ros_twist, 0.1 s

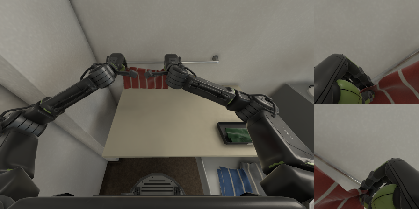R 615 -54 1065, 64 0 -77, 77 -1 64, 0, tips 14 43 123, 22 54 125, 4 55 125, -12 53 120, -27 51 109. L 619 173 1067, 64 -1 -77, -77 0 -64, 0, tips 15 -41 123, 21 -55 126, 5 -54 125, -12 -55 120, -27 -50 109. Base. Head 0 49. Camera 102 1 1360, 66 0 -75, 0 -100 0

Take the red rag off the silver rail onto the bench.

right_twist: {linear: {x: 0.022, y: -0.011, z: -0.078}, angular: {x: 0.05, y: 0.09, z: 0.00}}
right_gripper: {position: 0.001}
right_thumb: {thumb_x: 0.000, thumb_y: 0.000, thumb_z: 0.000}
right_index: {index_x: 0.000, index_y: 0.000, index_z: 0.000}
right_middle: {middle_x: 0.000, middle_y: 0.000, middle_z: 0.000}
right_ring: {ring_x: 0.000, ring_y: 0.000, ring_z: 0.000}
right_little: {little_x: 0.000, little_y: 0.000, little_z: 0.000}
left_twist: {linear: {x: 0.015, y: -0.013, z: -0.079}, angular: {x: -0.09, y: 0.09, z: -0.02}}
left_gripper: {position: 0.000}
left_thumb: {thumb_x: 0.000, thumb_y: 0.000, thumb_z: 0.000}
left_index: {index_x: 0.000, index_y: 0.000, index_z: 0.000}
left_middle: {middle_x: 0.000, middle_y: 0.000, middle_z: 0.000}
left_ring: {ring_x: 0.000, ring_y: 0.000, ring_z: 0.000}
left_little: {little_x: 0.000, little_y: 0.000, little_z: 0.000}
cmd_vel: {linear: {x: 0.000, y: 0.000}, angular: {z: 0.00}}
head: {pan: 0.00, tilt: 0.00}
